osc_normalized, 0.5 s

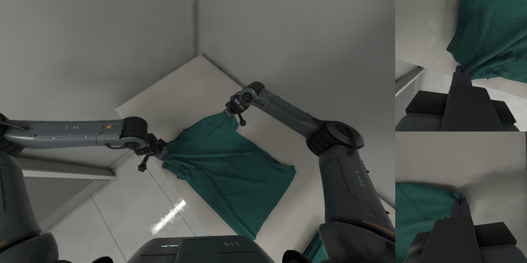R 603 -202 55, 32 -3 -95, 55 -81 21, 3. L 361 162 100, 8 -7 -99, -64 -77 0, 3. Base. Camera 216 -2 752, 36 -1 -93, -3 -100 0

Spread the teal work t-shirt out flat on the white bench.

[0.116, -0.136, -0.069, -0.068, -0.147, -0.055, 0.96, 0.194, -0.031, -0.241, 0.000, 0.003, 0.028, 0.97, 0.000, 0.000, 0.000]
